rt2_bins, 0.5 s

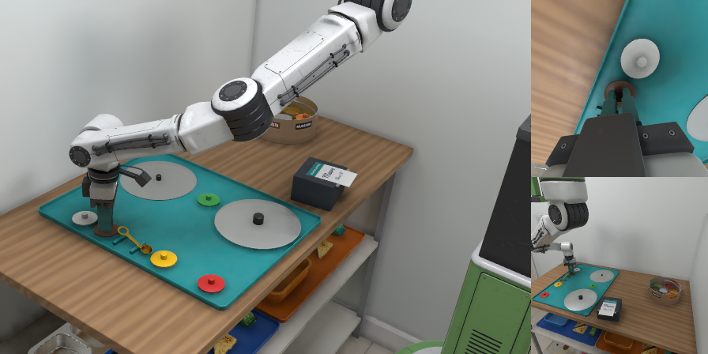R 717 388 26, 0 0 -100, 63 -78 0, 13. Base. Camera -203 1237 893, 45 -74 -50, -82 -56 10

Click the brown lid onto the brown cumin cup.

0 128 119 151 128 128 128 235 128 128 128
